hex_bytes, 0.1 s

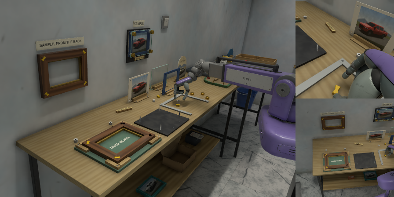R 223 525 1362, -5 90 -43, -99 3 17, 17, tips 15 23 122, 15 72 123, 6 36 87, -8 31 78, -18 32 70. Base. Camera 578, 2 37 93, 100 -6 0

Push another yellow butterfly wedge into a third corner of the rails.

7E97FD824800800800D21800800800800800800800800800800800800800800800800800800
